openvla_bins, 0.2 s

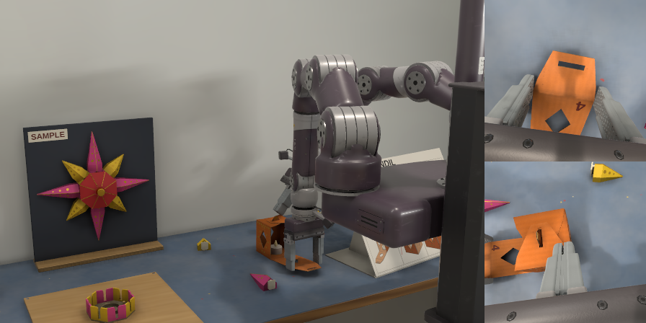R 108 138 1762, -56 82 -12, -49 -21 85, 1. L 164 266 1618, 2 98 20, -87 12 -48, 77. Base. Camera 655, 0 -97 -23

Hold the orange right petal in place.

128 128 128 128 128 128 15 126 112 128 129 128 129 194 128 128 128
